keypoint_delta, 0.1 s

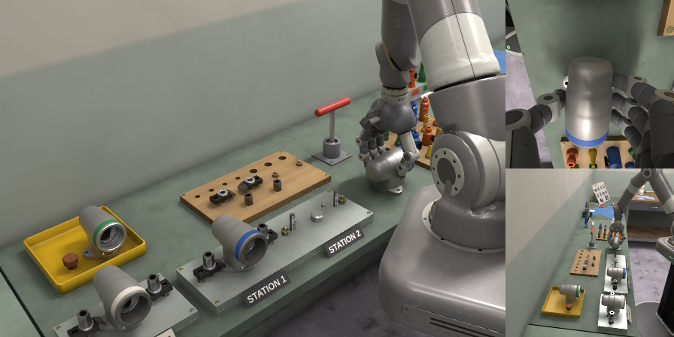R 301 678 1162, 0 100 0, -56 0 83, 58, tips 0 -43 175, 30 35 178, 0 39 178, -30 40 178. Camera 1567, -2 50 86, 100 5 0

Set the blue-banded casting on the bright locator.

R500493500492500513509500488t500527493i500486497m500485497r500485498
